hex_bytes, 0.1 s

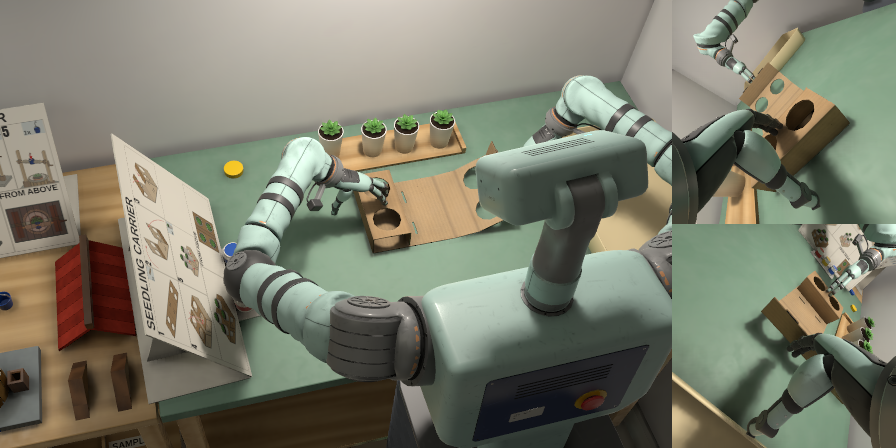R 444 1287 1083, 22 97 5, -95 22 -22, 81, tips 13 -17 100, 18 95 100, 4 96 102. L 66 1304 994, 9 100 3, -97 9 -22, 81, tips 13 14 102, 18 -92 103, 3 -92 104. Base. Camera 1363, 1 81 59, 100 -1 0

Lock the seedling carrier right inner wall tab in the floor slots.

7FD8517CB7EB8077FE00080080080080080080080080080080680982A800800800000800800800800800800800800800800800800
